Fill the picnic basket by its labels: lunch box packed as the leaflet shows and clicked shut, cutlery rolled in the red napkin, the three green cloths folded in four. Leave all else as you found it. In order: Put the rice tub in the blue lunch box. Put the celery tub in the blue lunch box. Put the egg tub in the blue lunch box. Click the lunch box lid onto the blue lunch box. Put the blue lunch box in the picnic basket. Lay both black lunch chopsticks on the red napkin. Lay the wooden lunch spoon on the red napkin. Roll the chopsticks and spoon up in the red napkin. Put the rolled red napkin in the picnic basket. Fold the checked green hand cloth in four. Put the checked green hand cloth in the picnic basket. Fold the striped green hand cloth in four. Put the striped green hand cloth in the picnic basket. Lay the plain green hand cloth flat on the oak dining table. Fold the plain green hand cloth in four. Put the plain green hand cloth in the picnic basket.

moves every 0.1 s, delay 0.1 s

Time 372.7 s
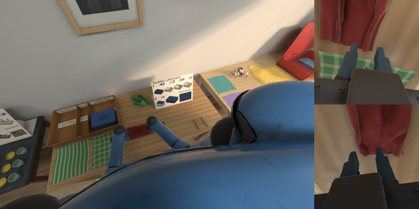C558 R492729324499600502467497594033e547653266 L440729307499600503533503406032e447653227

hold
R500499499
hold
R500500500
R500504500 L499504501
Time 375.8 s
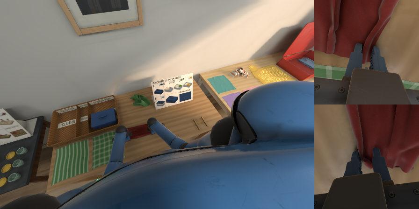C558 R493741323500600500465500594024e544652270 L439741309500600501534501406021e447652235

hold
hold
L500502499500500500491
R500501500500500500503
L500502499500500500503
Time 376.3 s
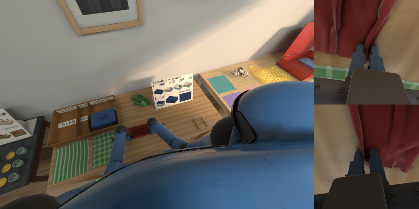C558 R492741324500600500465500594015e544652270 L439741309500600500534500406013e447652235

hold
R500501500499500499496 L500502499500500500497
hold
R500501500500500500500
L500502499499500500494
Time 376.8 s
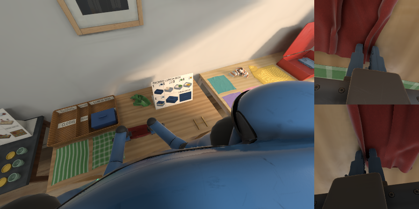C558 R492741324500600500465500594011e544652270 L439741308500600501534501406015e447652234

hold
hold
R500501499500500500496 L500502499500500500497
hold
R500501500499500500503
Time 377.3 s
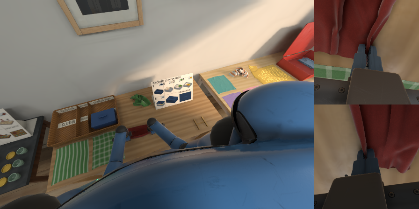C558 R492741323500600500465499594005e544652270 L439741308500600500534500406008e447652235

R500501500499500500495
hold
hold
hold
hold
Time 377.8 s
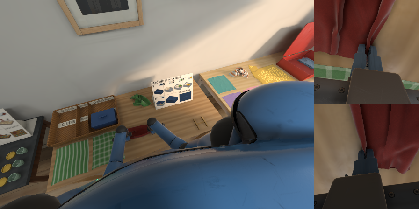C558 R492741323500600500465500594003e544652270 L439741309500600500534501406008e447652235

hold
hold
hold
hold
hold
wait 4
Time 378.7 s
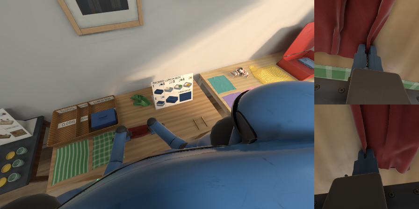C558 R492741323500600500465500594003e544652270 L439741309500600500534501406008e447652235

hold
hold
hold
hold
hold
hold
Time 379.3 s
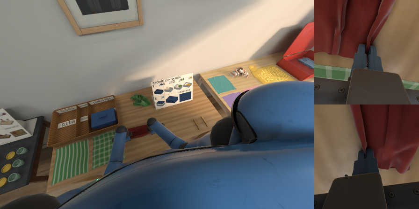C558 R492741323500600500465500594003e544652270 L439741309500600500534501406008e447652235

hold
hold
hold
hold
hold
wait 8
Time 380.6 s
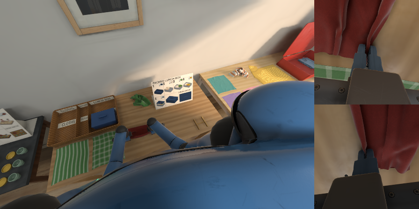C558 R492741323500600500465500594003e544652270 L439741309500600500534501406008e447652235

hold
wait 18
R500494502500501500500 L499494502499501500500
R500487504500502500500 L498486505499502499500
R499485506500503500500 L497483509500502499500
R499486507500503500500 L497484510500502500500
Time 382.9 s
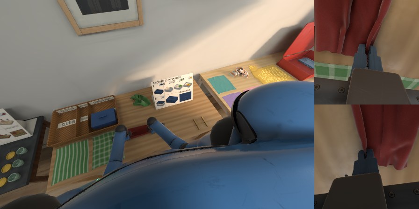C558 R492738324500600500467500594002e544652269 L438738309500600500533500406007e447652235

R498487509498503499500 L497485512498503500500
R498489511495503499500 L497486514495503499500
R497492514494503499500 L497489516494503499500
R497495516494503498500 L496493518494503499500
R497497517495503498500 L496497519494503499500
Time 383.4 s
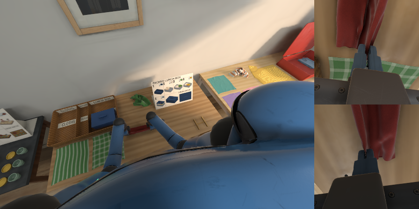C558 R491731331501600493473507596002e539651277 L436730318501600493527493404007e445650247

R497499516495503498500 L496500520495503498500
R497501515495502499500 L496503519495502498500
R497503514495502499500 L496504517495502499500
R498504512 L497506514
R498505510499501500500 L498507512499501500500
